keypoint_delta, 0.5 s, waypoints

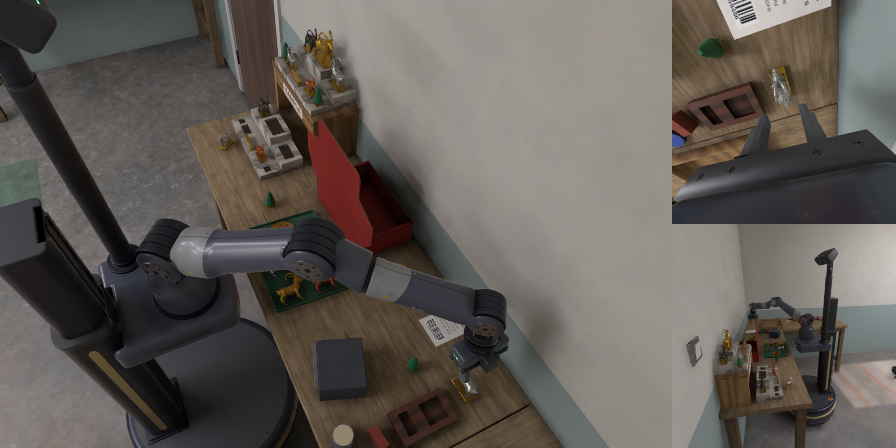R 320 1024 391, 12 98 -12, 89 -6 44, 43. Base. Camera 1147, 1 79 61, 100 -2 0

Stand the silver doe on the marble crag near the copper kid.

R502574502501500499501500500 B500500500
